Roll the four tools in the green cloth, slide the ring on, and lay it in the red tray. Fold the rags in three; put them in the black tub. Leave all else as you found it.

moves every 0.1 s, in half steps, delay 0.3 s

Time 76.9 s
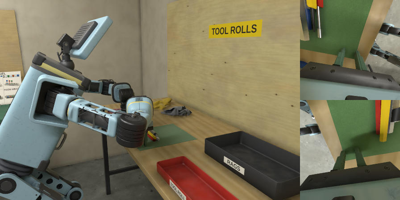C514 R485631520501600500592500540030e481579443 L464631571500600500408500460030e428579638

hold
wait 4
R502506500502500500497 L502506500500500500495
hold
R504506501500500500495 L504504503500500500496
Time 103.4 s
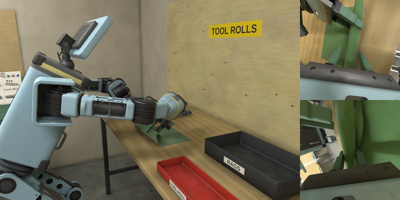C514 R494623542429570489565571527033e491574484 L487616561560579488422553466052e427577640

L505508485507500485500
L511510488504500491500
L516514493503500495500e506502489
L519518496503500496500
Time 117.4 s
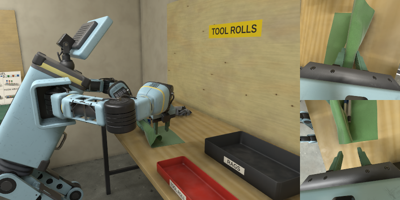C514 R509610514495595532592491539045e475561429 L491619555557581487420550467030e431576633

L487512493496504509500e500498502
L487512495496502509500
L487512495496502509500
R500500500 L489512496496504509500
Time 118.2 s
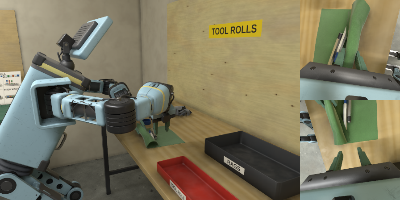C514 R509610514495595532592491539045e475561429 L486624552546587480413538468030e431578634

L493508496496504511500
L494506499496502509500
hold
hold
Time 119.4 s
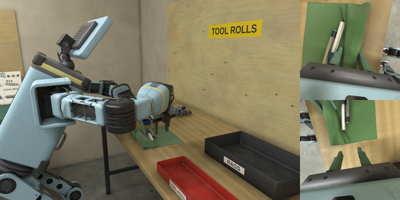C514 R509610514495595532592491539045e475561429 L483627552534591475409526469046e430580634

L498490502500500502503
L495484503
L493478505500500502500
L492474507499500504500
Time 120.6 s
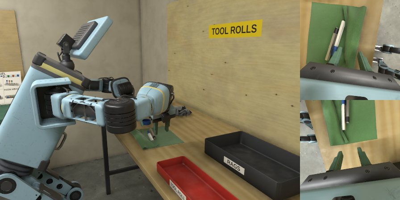C514 R509610514495595532592491539045e475561429 L479617557528592474407519468046e428575639

L482484556502496511500
L482486556501496513500
L483488554500496512496
L484490550501494513500
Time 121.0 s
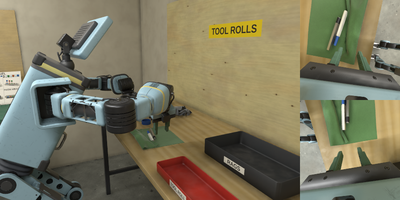C514 R509610514495595532592491539045e475561429 L475613567522594475407512466046e424572646

L485492542501494513497
L490494531500496510500
L494496521500496508500
hold
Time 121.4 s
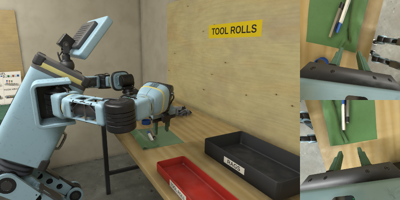C514 R509610514495595532592491539045e475561429 L471611578514596476407504462040e419571652

L500500502502500502500
hold
hold
R498504502496500501497 L502504498502500500500
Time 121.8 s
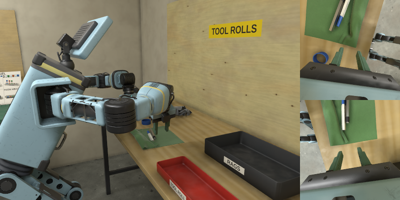C514 R509610514495595532592491539045e475561429 L471610581510597476408500461040e418570653

R495510505492500500500 L506508499505500503500
R494516511487500501500 L515514499509500504500
R491522514485500501497 L519518496509500504500
R488524518485502501500 L522522494509500504500
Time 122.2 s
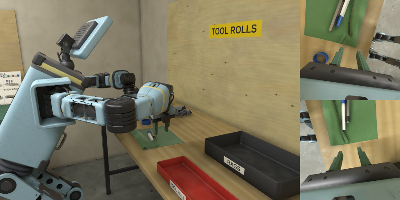C514 R508611515495595529592493540042e476561430 L471611580509597478408500461040e419570652

R484526517485502501500 L522524494511500504500
R486524518486500499500 L519524496511500504500
R489524516486500499500 L519520496511500504500
R489522516488500500500 L517520495509500504500
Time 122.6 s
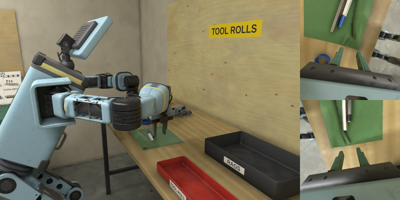C514 R506616518494598519592498539039e480562437 L476616579506599486408500461040e424570646

R489520516488500498500 L515518495509500504500
R489518514489500496500 L513520495509500504500
R489518512487500493500 L511518494510500502500
R492514511489500494500 L509514496508500502500
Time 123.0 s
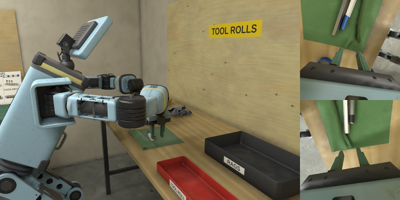C514 R504620522495599509592501539039e484562443 L479620578502600493408500461040e428570640

R494510507491500494500 L507510497505500503500
L504506501504500503500
L500502500502500500500
hold
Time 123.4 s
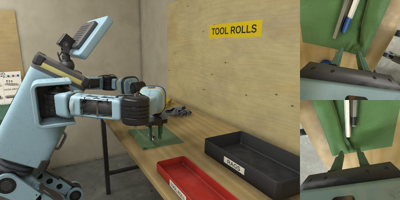C514 R502623524500600501592500539039e486563448 L481623578500600499408500461040e431571636

hold
R500504500e501494504 L500504500
R500510502 L500508500
R500514502 L500514498e500498500
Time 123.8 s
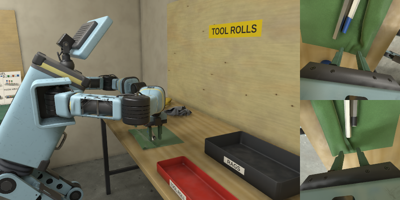C514 R502624524500600500592500539039e486563448 L481623578500600500408500461040e431571635

R498518500 L502518498e500502498
R498522500 L500520498
R498522502 L500522498
R500516502 L500516498
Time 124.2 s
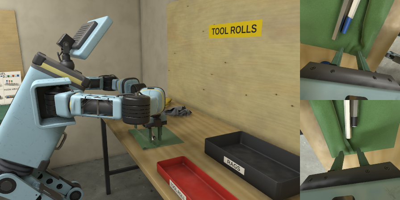C514 R502626524500600500592500539039e486563449 L482626577500600500408500461040e431571635

R500510500 L500510498
R500506500 L500506500
hold
hold
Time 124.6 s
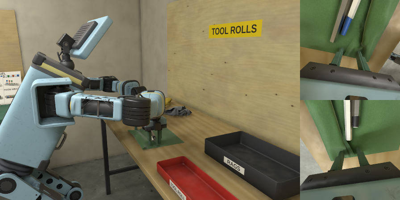C514 R502630524500600500592500539039e486564449 L482630577500600500408500461040e431573635

hold
R500500500500500500497 L500498500500500500496
hold
L500500500
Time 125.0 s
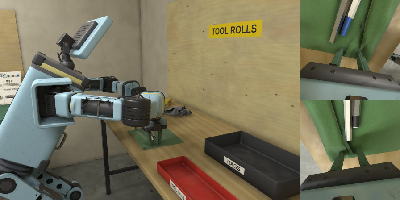C514 R501630524500600500592500539039e486565449 L482630577500600500408500461040e431573635

hold
R500500500500500500494 L500500500500500500494
hold
hold
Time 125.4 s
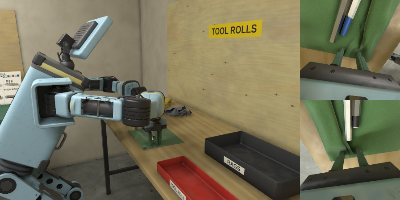C514 R501630524500600500592500539036e486565449 L482630577500600500408500461036e431573635

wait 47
R500500500500500500494 L500500500500500500490
L500500500500500500490
hold
L500500500500500500504
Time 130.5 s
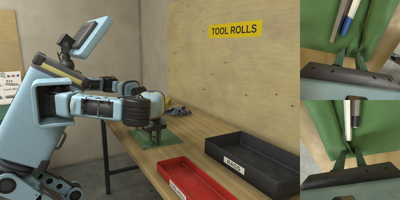C514 R501630524500600500592500539030e486565449 L482630577500600500408500461029e431573635

R500500500500500500490 L500500500500500500497
R500500500500500500490
R500500500500500500504
hold
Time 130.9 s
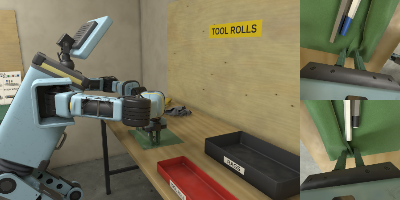C514 R501630524500600500592500539017e486565449 L482630577500600500408500461024e431573635

R500500500500500500491 L500500500500500500493
R500500500500500500491
R500500500500500500495
R500500500500500500504
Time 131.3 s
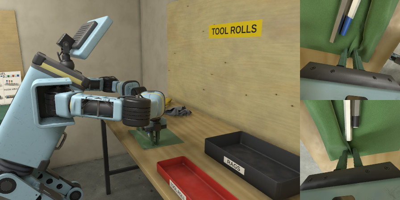C514 R501630524500600500592500539016e486565449 L482630577500600500408500461010e431573635

R500500500500500500496 L500500500500500500497
hold
hold
R500500500500500500504
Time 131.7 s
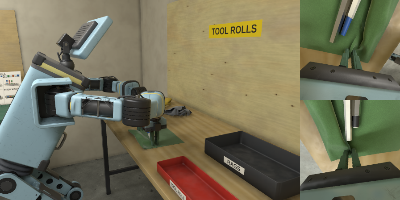C514 R501630524500600500592500539007e486565449 L482630577500600500408500461007e431573635

R500500500500500500495
hold
hold
hold
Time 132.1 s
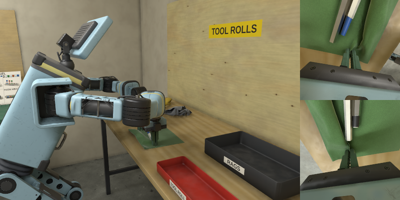C514 R501630524500600500592500539002e486565449 L482630577500600500408500461007e431573635

hold
hold
hold
hold
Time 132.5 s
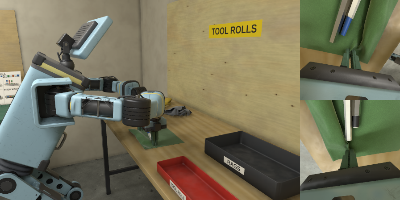C514 R501630524500600500592500539002e486565449 L482630577500600500408500461007e431573635

hold
hold
hold
hold
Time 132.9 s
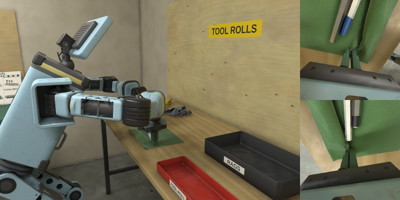C514 R501630524500600500592500539002e486565449 L482630577500600500408500461007e431573635

hold
hold
hold
hold
hold
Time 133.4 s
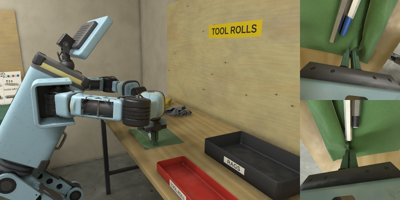C514 R501630524500600500592500539002e486565449 L482630577500600500408500461007e431573635

hold
hold
hold
hold
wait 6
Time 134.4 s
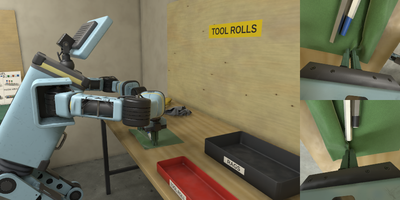C514 R501630524500600500592500539002e486565449 L482630577500600500408500461007e431573635

hold
hold
hold
hold
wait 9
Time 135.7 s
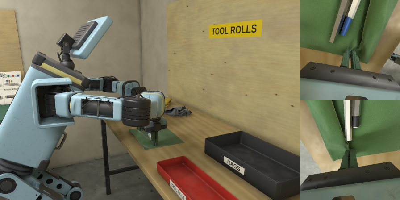C514 R501630524500600500592500539002e486565449 L482630577500600500408500461007e431573635

hold
hold
hold
hold
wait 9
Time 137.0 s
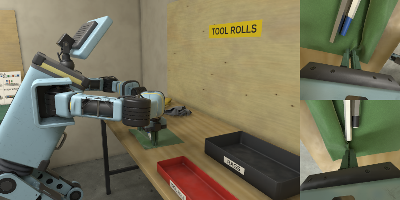C514 R501630524500600500592500539002e486565449 L482630577500600500408500461007e431573635

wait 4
R500498500 L500498500
R498492500 L498492500
R498484500 L498484500
R496478497 L498478500
R496474497 L498474500
R496478497 L498476498
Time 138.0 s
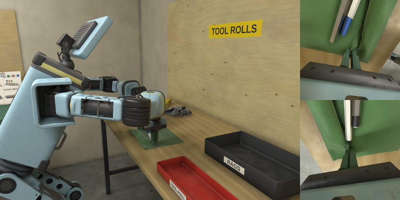C514 R501629524500600500592500539002e486564449 L482629577500600500408500461007e431573635

R496484499 L498482500
R498490500 L498490500
hold
R500500500
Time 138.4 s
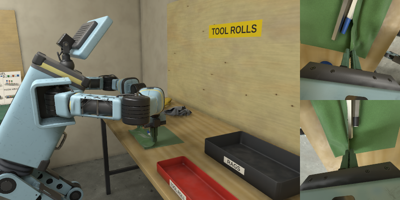C514 R501624524500600500592500539002e486562448 L481624577500600500408500461007e431570635

hold
R498500500
R496494499 L498494498
R494486499 L495486497
R489476496 L489476496
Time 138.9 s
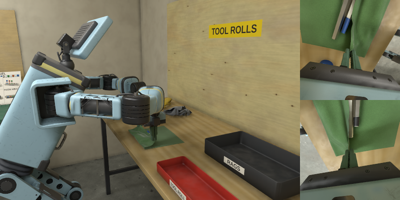C514 R500624524500600500592500539002e486562448 L481623577500600500408500461007e431570635

R485470493 L485470495
R481470492 L483470494
R479476492 L481474494
R477482491502500502500 L479482494e496486507
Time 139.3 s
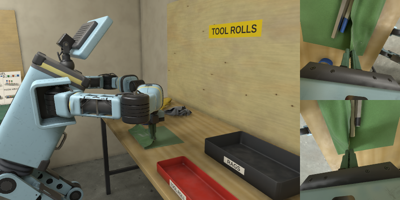C514 R498619523500600500592499539002e485560447 L479618576500600500408500461007e431568636

R477486491 L477486493e496486507
R473490490504500503500 L475490491
R471492490507498504500e487494473 L472492488
R470494488507500504500 L470494488
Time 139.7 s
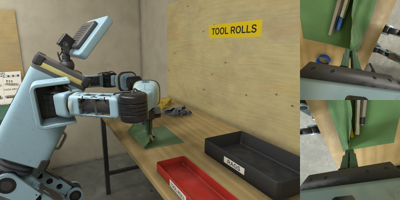C514 R493615521500600501592500539002e484559444 L474614574500600500408500461007e430565637

R470496488505500503500 L469496490
R469500490505500503500 L469500490
R469506490 L470506488500500498500
R470512488504500503500 L470512488503500495500
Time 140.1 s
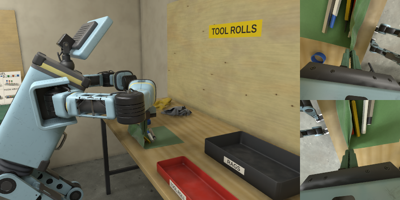C514 R487613519498600506592500539002e481558439 L468612572500600500408500461007e430565638

R470516488504500503500 L469516490504500493500
R472520488 L471518490504500491500
R473522490 L473520490504500491500
R475524491502500500500 L476524489504500491500
